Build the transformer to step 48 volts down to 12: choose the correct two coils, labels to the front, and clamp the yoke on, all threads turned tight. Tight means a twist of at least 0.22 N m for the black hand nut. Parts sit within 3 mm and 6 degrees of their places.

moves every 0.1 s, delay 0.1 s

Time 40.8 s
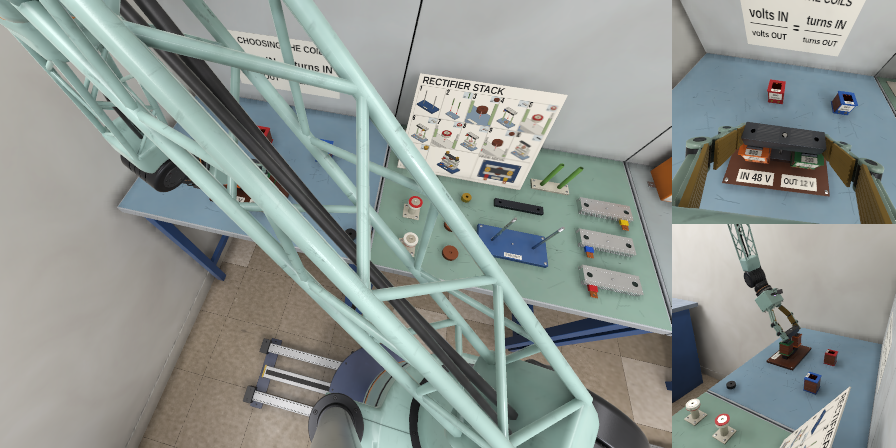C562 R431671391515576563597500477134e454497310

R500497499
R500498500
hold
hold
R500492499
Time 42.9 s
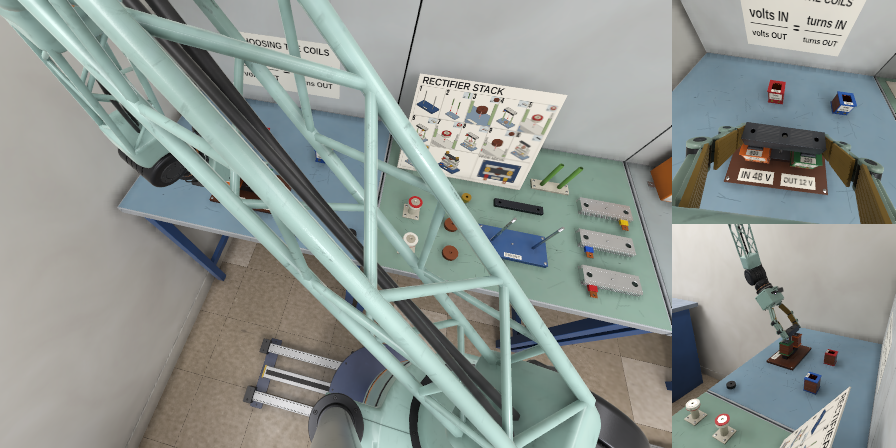C562 R431669391514578561597500477133e456495310

R500504499
R500502498
R500502499
R500502499
R499501499
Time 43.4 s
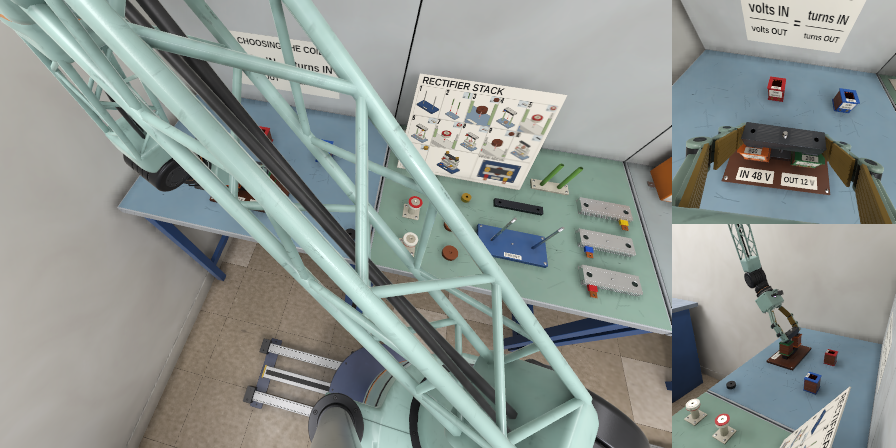C562 R431672391514578561597500477133e454497311

R499501499
hold
R500502499
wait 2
R499496499
R499491499
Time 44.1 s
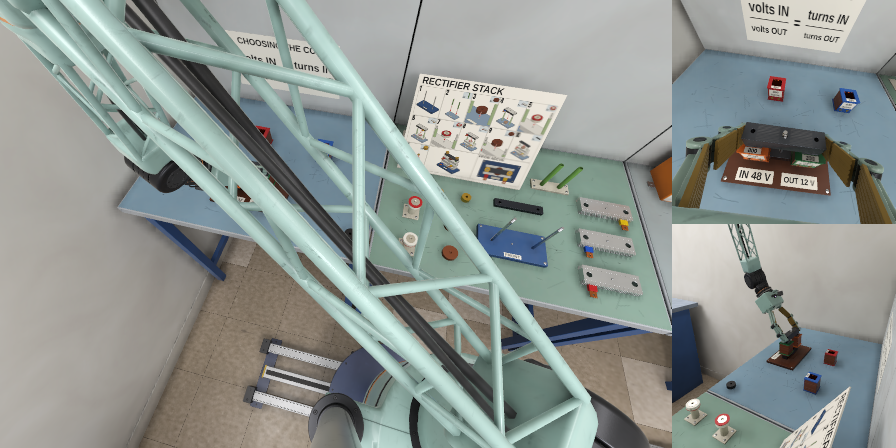C562 R431673391514577562597500477133e454498311

R499488499
R499486499
R500490499
R500495499
hold
